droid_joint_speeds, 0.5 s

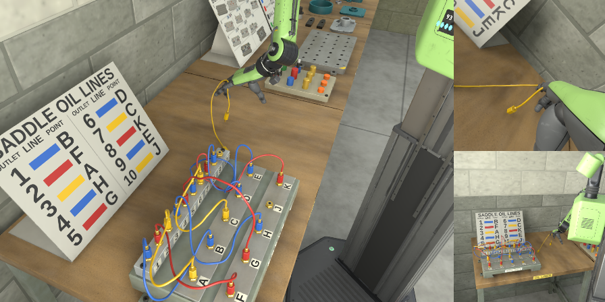R joints -65 85 120 -64 124, 233 -486 88, -11 -13 -99, 65 -76 3, 96, tips 0 -18 118, 25 135 106, 4 99 126, -14 113 119. Torso joints 868. Base. Camera 810 293 706, -42 -63 -65, -84 54 3

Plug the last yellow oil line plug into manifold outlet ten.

[-0.01, 0.02, 0.00, 0.00, 0.02, 0.00, 0.000, 0.000, 0.000, 0.000, 0.000, 0.000, 0.000, 0.000, 0.000, 0.000, 0.000, 0.000, 0.000, 0.000, 0.000, 0.000]
